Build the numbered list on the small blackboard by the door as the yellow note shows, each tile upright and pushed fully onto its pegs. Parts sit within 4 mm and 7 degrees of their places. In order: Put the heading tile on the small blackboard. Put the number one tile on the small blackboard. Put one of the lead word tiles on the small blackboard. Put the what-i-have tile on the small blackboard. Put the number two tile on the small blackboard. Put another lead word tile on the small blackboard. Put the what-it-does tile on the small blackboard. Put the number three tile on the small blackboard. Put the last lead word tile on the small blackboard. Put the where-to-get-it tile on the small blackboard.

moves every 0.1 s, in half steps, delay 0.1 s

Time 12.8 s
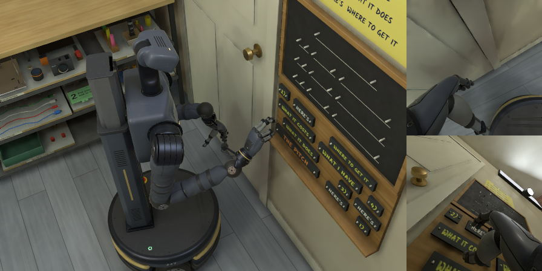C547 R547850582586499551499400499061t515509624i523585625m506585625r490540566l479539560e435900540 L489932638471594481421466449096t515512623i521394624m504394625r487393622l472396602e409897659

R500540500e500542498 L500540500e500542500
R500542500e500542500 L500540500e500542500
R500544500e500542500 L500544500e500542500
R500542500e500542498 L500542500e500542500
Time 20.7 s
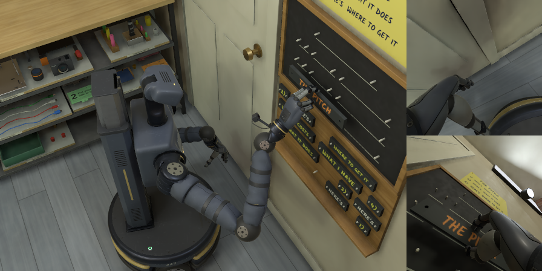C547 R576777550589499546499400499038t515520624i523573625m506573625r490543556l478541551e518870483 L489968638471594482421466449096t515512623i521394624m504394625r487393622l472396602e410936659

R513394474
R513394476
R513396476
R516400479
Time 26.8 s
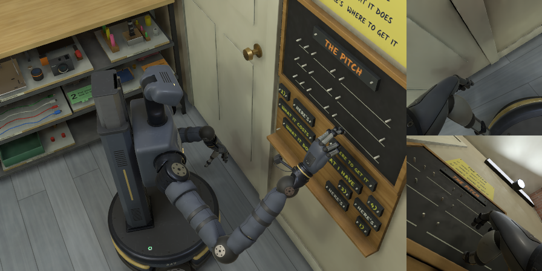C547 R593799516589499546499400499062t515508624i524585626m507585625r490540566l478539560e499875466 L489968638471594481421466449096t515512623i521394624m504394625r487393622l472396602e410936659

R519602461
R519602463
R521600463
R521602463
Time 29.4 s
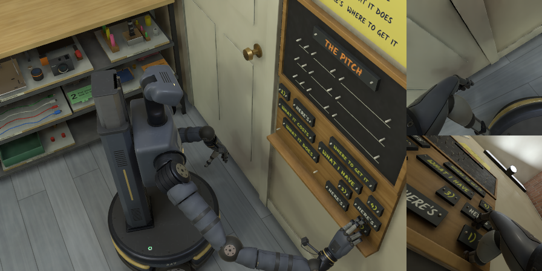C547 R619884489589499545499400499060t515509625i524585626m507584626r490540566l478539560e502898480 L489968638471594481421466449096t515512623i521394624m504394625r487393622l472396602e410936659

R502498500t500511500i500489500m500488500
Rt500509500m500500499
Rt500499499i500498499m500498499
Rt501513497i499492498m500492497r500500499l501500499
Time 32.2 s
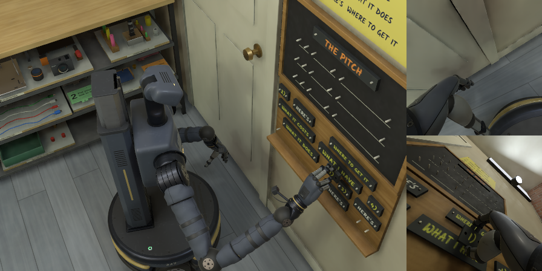C547 R591839519589499545499400499038t515520624i523573625m506573625r490543556l478541551e485903470 L489968638471594482421466449096t515512623i521394624m504394625r487393622l472396602e410936659

R467416567
R468416565t503531491m499485495
R465414567
R465414567
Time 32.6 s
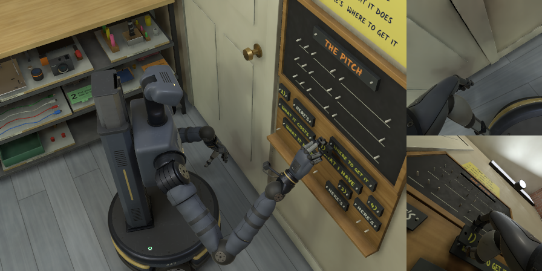C547 R584821533589499545499400499038t515520624i523573625m506573625r490543556l478541551e496906481 L489968638471594482421466449096t515512623i521394624m504394625r487393622l472396602e410936659

R465416567
R465416567
R465414567
R465414567
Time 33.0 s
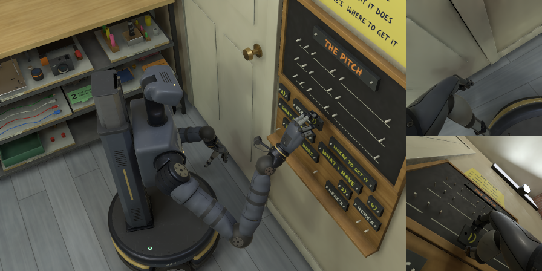C547 R577803548589499545499400499038t515520624i523573625m506573625r490543556l478541551e512901495 L489968638471594482421466449096t515512623i521394624m504394625r487393622l472396602e410936659

R465416567
R465416567t502530491i499485497
R467414567
R468414565
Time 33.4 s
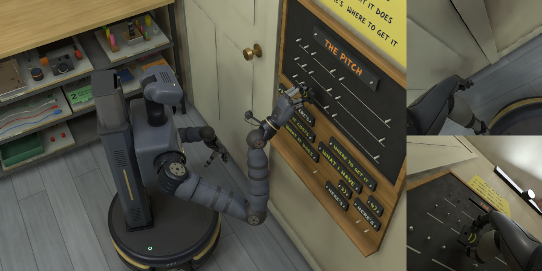C547 R569784562589499545499400499038t515520624i523573625m506573625r490543556l478541551e526887510 L489968638471594482421466449096t515512623i521394624m504394625r487393622l472396602e410936659

R466416565
R467418567
R471420566t502529491m500486495
R483430560e508422544
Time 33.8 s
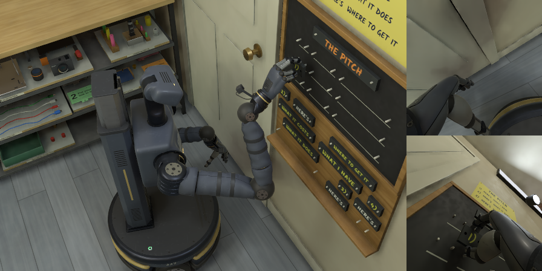C547 R563766577589499545499400499038t515520624i523573626m506573625r490543556l478541551e533868524 L489968638471594482421466449096t515512623i521394624m504394625r487393622l472396602e410936659

R494444552e501430516
R508466536t501528492i499486496e499456506
R514484521
R512496510
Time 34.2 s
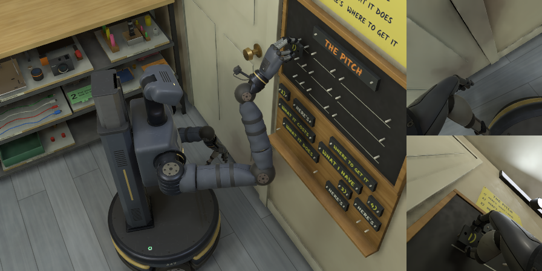C547 R562756586589499545499400499038t515520624i524572625m506573625r490543556l478541551e534853531 L489968638471594482421466449096t515512623i521394624m504394625r487393622l472396602e410936659

Rt502530492
Rt503531491i498485497m500485495
hold
hold
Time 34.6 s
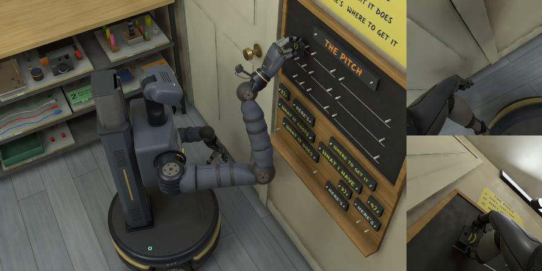C547 R563756587589499545499400499038t514519624i524572625m507573625r490543556l478541551e534853532 L489968638471594482421466449096t515512623i521394624m504394625r487393622l472396602e410936659

R502500500502502500500e499494494
R504500503502504502500e499492492
R505500505t503529491i499486496e499492492
R505498505e499492492
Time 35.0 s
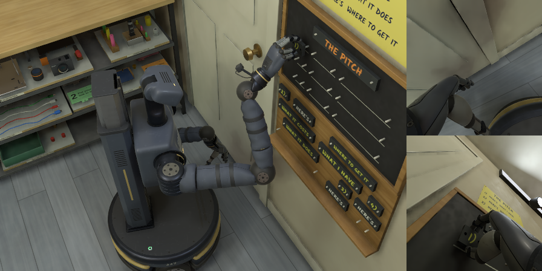C547 R564756587590499544500400498038t514519624i524572626m507573625r490543556l478541551e534852531 L489968638471594481421466449096t515512623i521394624m504394625r487393622l472396602e410936659

R508500503e499496492
R509500504
R511502506t504531491
R513502506
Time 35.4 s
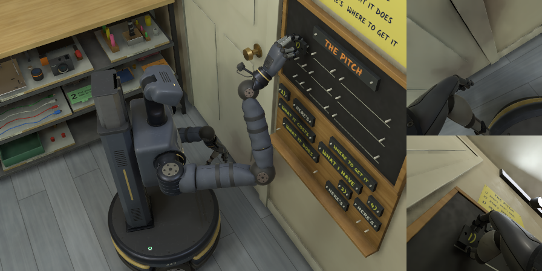C547 R566756589590499544500400498038t514520624i524572625m507573625r490543556l478541551e534851530 L489968638471594481421466449096t515512623i521394624m504394625r487393622l472396602e410936659

R511500506
R511500504
R511500506
R509502506
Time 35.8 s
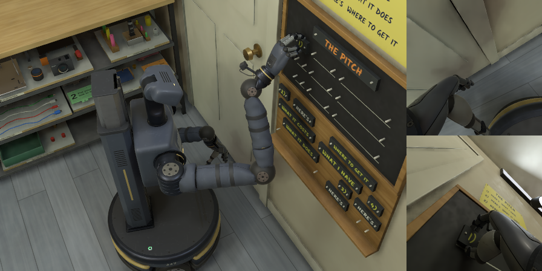C547 R568756590590499544500400498038t515520624i524572625m507573625r490543556l478541551e534851530 L489968638471594481421466449096t515512623i521394624m504394625r487393622l472396602e410936659

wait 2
Rt502517497i499492499m499492498
R500502500t500499500i500499500m500499500
Rt500498500i500501500m500501500
R500502500t500497500i500502500m500502500
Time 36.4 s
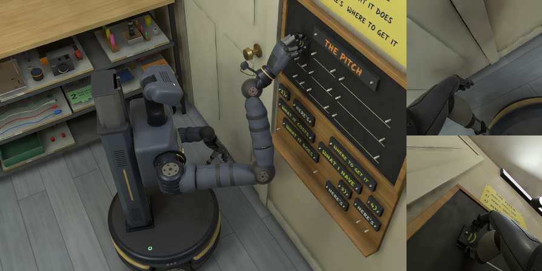C547 R568756590590499544500400498041t515518624i524574625m507574626r490543556l478541551e534851530 L489968638471594482421466449096t515512623i521394624m504394625r487393622l472396602e410936659

R498502500t500497500i500503500m500503500
Rt500493500i500507500m500507500r500499502l500499501
Rt500491500i499512499m500511499r500497503l501497503
Rt500493500i499509500m500508499r500498506l501498505
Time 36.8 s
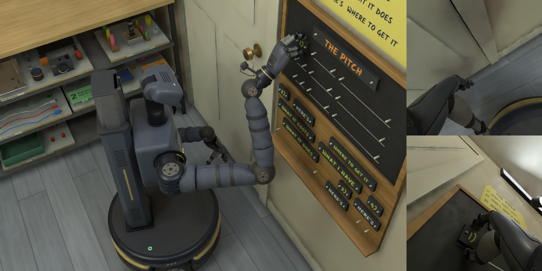C547 R568757590590500544500400498051t515513624i524579625m507580626r490542557l478541551e534852530 L489968638471594481421466449096t515512623i521394624m504394625r487393622l472396602e410936659

R498498498i499504500r500499504
Rt500499500i500499500m499500500r500500503l500500503
Rr499501504l500501503
Rl500500504
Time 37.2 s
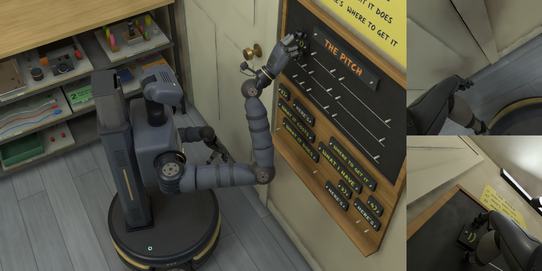C547 R568756589590499544500400498062t515508624i524585625m506586625r490540562l479539556e534852530 L489968638471594481421466449096t515512623i521394624m504394625r487393622l472396602e410936659

R496500499r500500502l500500502
R492500497r500500502l500500501
R485500493r500499501
R478500488l501500501
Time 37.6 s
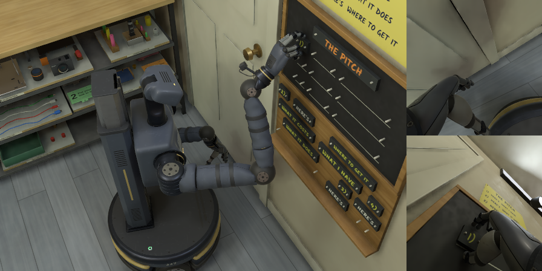C547 R567756589590499544500400498062t515508624i524585625m506585625r490541565l478539559e534852530 L489968638471594481421466449096t515512623i521394624m504394625r487393622l472396602e410936659

R471506482
R467518480
R473542479
R484568479
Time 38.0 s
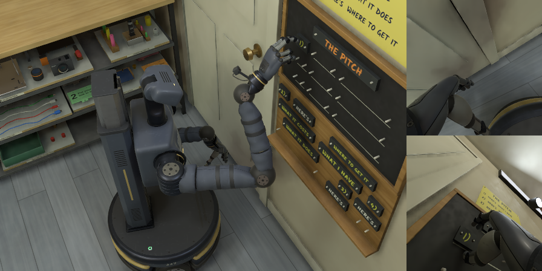C547 R560759585590499544500400498062t515508624i524585625m506585625r490540566l479539560e534853528 L489968638471594481421466449096t515512623i521394624m504394625r487393622l472396602e410936659

R496588479e495580462
R504598480500498500500e488592457
R507602483e481598462
R509602483e472600462
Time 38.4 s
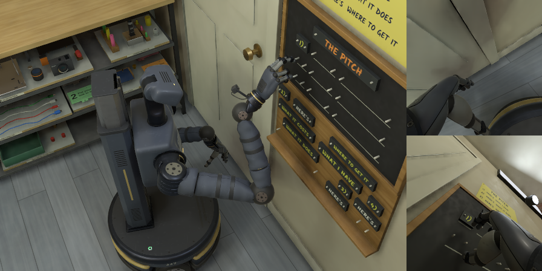C547 R560778581590499544500400498062t515508624i524585625m506585625r490540566l479539560e533869521 L489968638471594481421466449096t515512623i521394624m504394625r487393622l472396602e410936659

R509602485498500500500
R507602483
R509604483
R509602485500498500500
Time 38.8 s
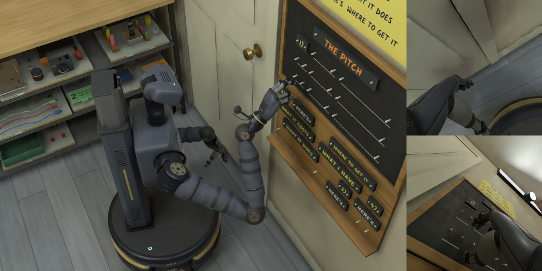C547 R562803577590499544499400499062t515508624i524585625m506585625r490540566l479539560e522896511 L489968638471594481421466449096t515512623i521394624m504394625r487393622l472396602e410936659

R513600486
R516596489e431580477
R523582496498500500500
R531558506
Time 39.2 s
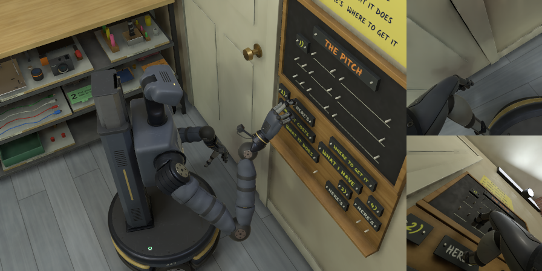C547 R564821575589499545499400499062t515508624i524585625m506585625r490540566l479539560e511910507 L489968638471594481421466449096t515512623i521394624m504394625r487393622l472396602e410936659

R536534513
R536514515
R528502513
R520498512
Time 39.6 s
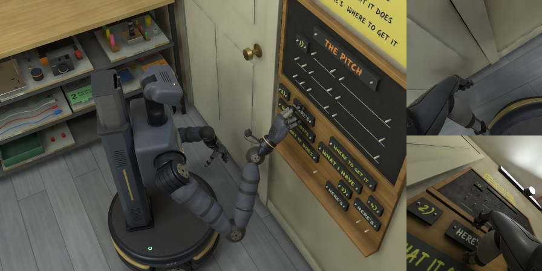C547 R572828577589499545499400500062t515508624i524585625m506585625r490540566l479539560e507916510 L489968638471594482421466449096t515512623i521394624m504394625r487393622l472396602e410936659

R511500508
R506500503
hold
hold
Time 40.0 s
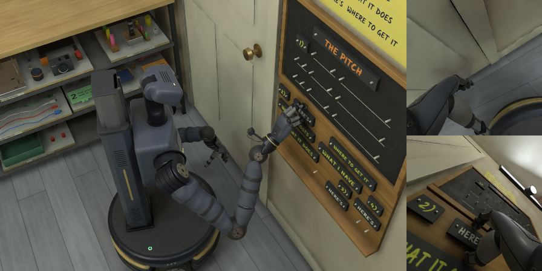C547 R574828579589499545499400500062t515508624i524585625m506585625r490540566l479539560e508915512 L489968638471594481421466449096t515512623i521394624m504394625r487393622l472396602e410936659

hold
Rt500509500i500491500m500492500
Rt500513500i500488500m500488500
Ri500488500m500488500
Rt500510500i500490500m500489500
Rt501503500i500498500m500498500
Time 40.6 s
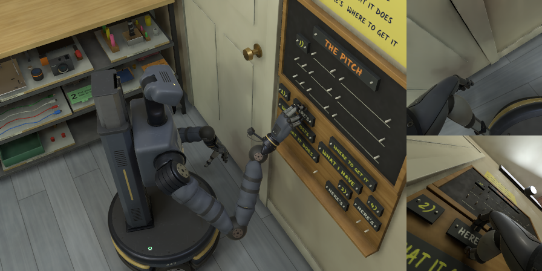C547 R574828579589499545499400500041t515519624i524575625m506575625r490540566l479539560e508915512 L489968638471594481421466449096t515512623i521394624m504394625r487393622l472396602e410936659

Rt502518496i499492498m500492497r500500498l500500498
Rt503532490i498485496m500486494r500500497
Rt503536487i498482495m500483493l501500497
Rt503537487i498479495m499480493r500500497l501500497
Rr500500497
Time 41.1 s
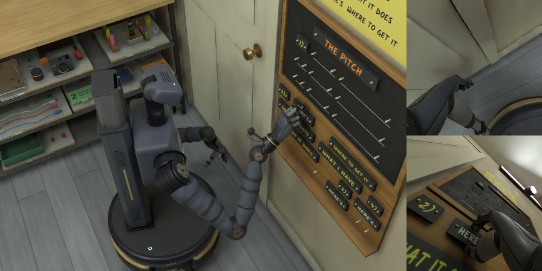C547 R574828579589499545499400500038t515521624i524574625m506574625r490540563l479539558e508915512 L489968638471594481421466449096t515512623i521394624m504394625r487393622l472396602e410936659

Rl500500498
Rt504536487r500500497l500500498
Rt504534488i498481495m500482494l500500498
R498500498t503532489r500501497l500501498
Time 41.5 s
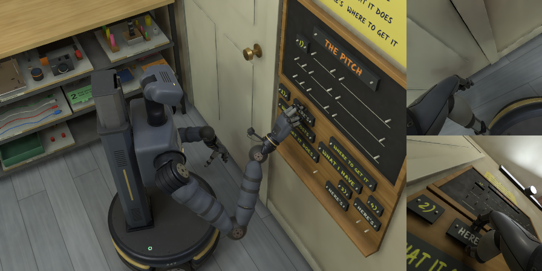C547 R574828579589499545499400500038t515521624i524574625m506574625r490540559l479539554e508915512 L489968638471594481421466449096t515512623i521394624m504394625r487393622l472396602e410936659

R492498497t503531490i498482496m500483495l500501498
R487498494r500501498
R481498490i498483496m499484495r500501498l500501498
R476500487
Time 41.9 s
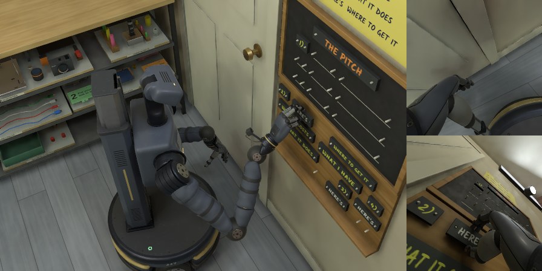C547 R571827577589499545499400500038t515520624i524573625m506573625r490541557l478541552e507915510 L489968638471594481421466449096t515512623i521394624m504394625r487393622l472396602e410936659

R470500484t503530491r500501499l500501499
R471488482i498484496m500485495r500502499
R477468480
R486442479t502529491e534450470
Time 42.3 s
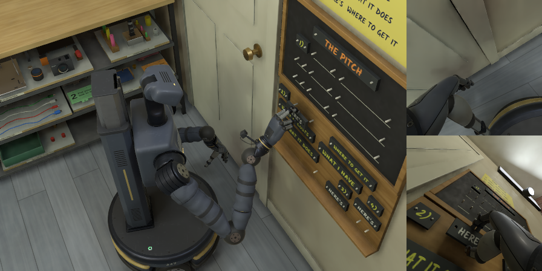C547 R566826574589499545499400500038t515520624i524573625m506573625r490542556l478541551e506915507 L489968638471594481421466449096t515512623i521394624m504394625r487393622l472396602e410936659

R496418479e551426469
R504402478e558410474
R508394477e555404480
R511390476e549400487
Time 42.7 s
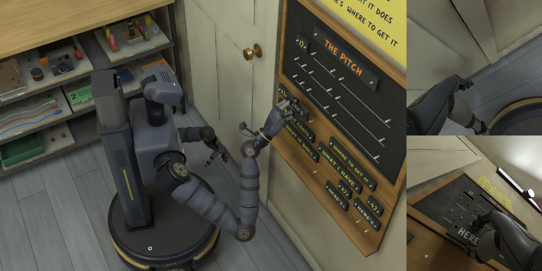C547 R566808569589499545499400500038t515520624i523573625m506573625r490543556l478542551e515901501 L489968638471594482421466449096t515512623i521394624m504394625r487393622l472396602e410936659

R511388476e541400487
R510390477e532400490
R508390477e525400497
R510390477e519408497
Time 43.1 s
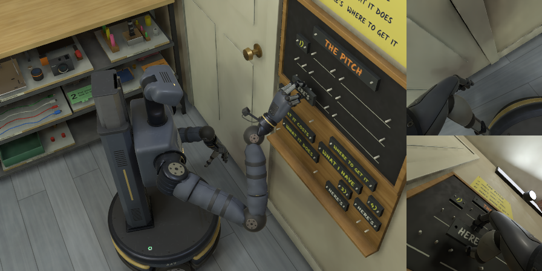C547 R568784564589499545499400500038t515520624i523573625m506573625r490543556l478542551e524879498 L489968638471594482421466449096t515512623i521394624m504394625r487393622l472396602e410936659

R512392478e514408503
R515402483e511418508
R520418491e507430516
R525444498
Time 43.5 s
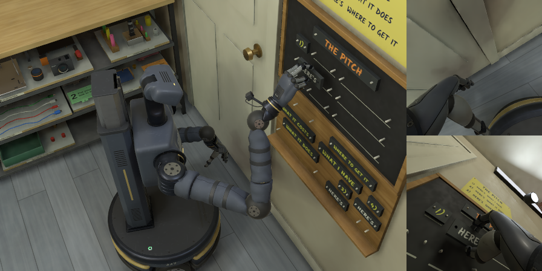C547 R571762560589499545499400500038t515520624i523573625m506573625r490543556l478542551e528859499 L489968638471594482421466449096t515512623i521394624m504394625r487393622l472396602e410936659

R526468505
R519486506
hold
hold
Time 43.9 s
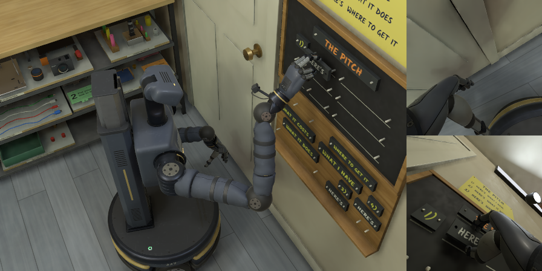C547 R576756561589499545499400500038t515520624i523573625m506573625r490543556l478542551e529852502 L489968638471594482421466449096t515512623i521394624m504394625r487393622l472396602e410936659

hold
R502500502
R504500503502500500500
R506500503
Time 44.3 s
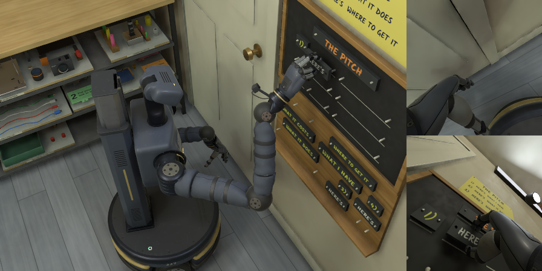C547 R576756561589499545499400499038t515520624i523573625m506573625r490543556l478542551e529852503 L489968638471594482421466449096t515512623i521394624m504394625r487393622l472396602e410936659

R508500503
R509500506
R509500506
R509500506
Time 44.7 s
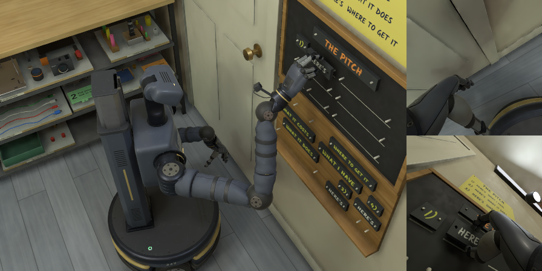C547 R578756562589499545499400499038t515520624i523573625m506573625r490543556l478542551e529853504 L489968638471594481421466449096t515512623i521394624m504394625r487393622l472396602e410936659

R509498504
R509500504
R509500506
R509500506
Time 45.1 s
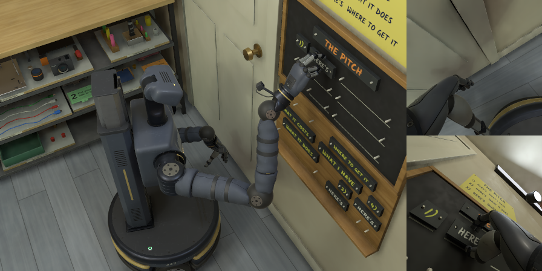C547 R580756563589499545499400499038t515520624i523573625m506573625r490543556l478542551e530852505 L489968638471594481421466449096t515512623i521394624m504394625r487393622l472396602e410936659

R509498506
R506498503
hold
Rt504530491i499484496m499485495
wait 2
R500502500t502516497i499492499m500492498
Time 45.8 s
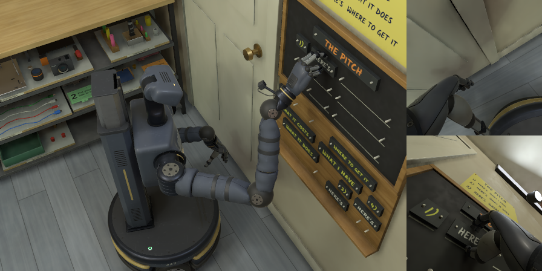C547 R581756564589499545499400499038t515520624i524573625m506573625r490543556l478542551e530852506 L489968638471594482421466449096t515512623i521394624m504394625r487393622l472396602e410936659

Rt499500500i499500500m501500500
R498502500t500499500i499502500m500501500
R498500498t500498500i500503500m500503500
R498500498t500497500i500503500m500503500
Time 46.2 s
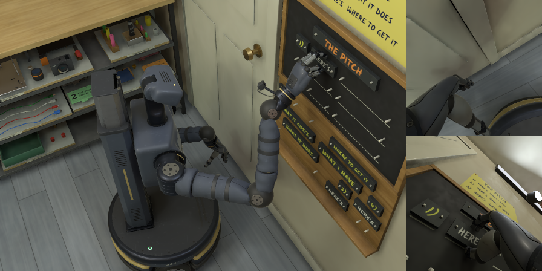C547 R581756564589499545499400499042t515518624i523575626m507575626r490543556l478542551e530853506 L489968638471594481421466449096t515512623i521394624m504394625r487393622l472396602e410936659

Rt500492500i500507500m500507500r500499502l500499501
R498500500t500490500i500509500m500509500r500496503l501497503
Rt500493500i500507500r500498506l501498505
Rr500499504
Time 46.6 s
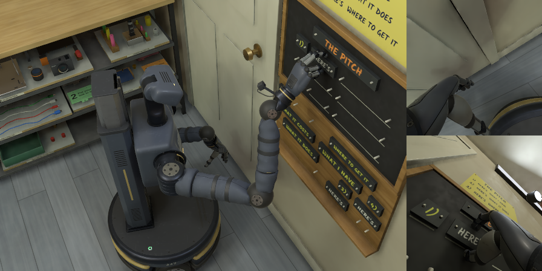C547 R581756564589499545499400499058t515510624i524583626m506583626r490541558l478539553e530853506 L489968638471594481421466449096t515512623i521394624m504394625r487393622l472396602e410936659

Rr500500503l500500503
R498498500r500501504l500501503
R494498497
R489500494l500500502
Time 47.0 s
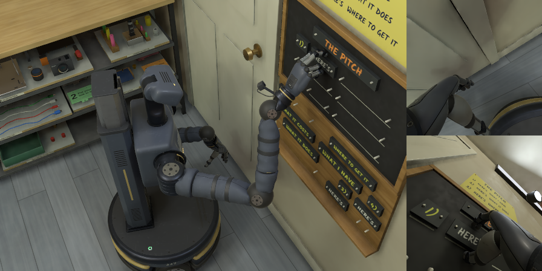C547 R581756564589499545499400499062t515508624i524585626m506585626r490541563l478539557e530853506 L489968638471594481421466449096t515512623i521394624m504394625r487393622l472396602e410936659

R479500490r500500502
R474502487l500500501
R471512480r500499501l501500501
R473530471
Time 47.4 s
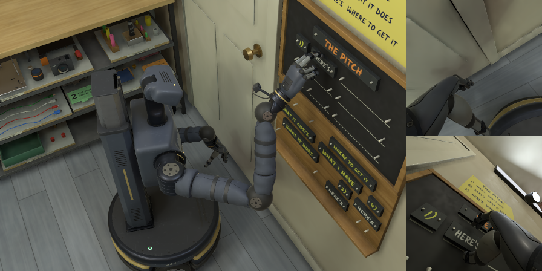C547 R576756561589498545499400499062t515508624i524585626m506585626r490541566l478539559e529853504 L489968638471594481421466449096t515512623i521394624m504394625r487393622l472396602e410936659

R487556463
R499576459
R512590459
R517596461e459580448
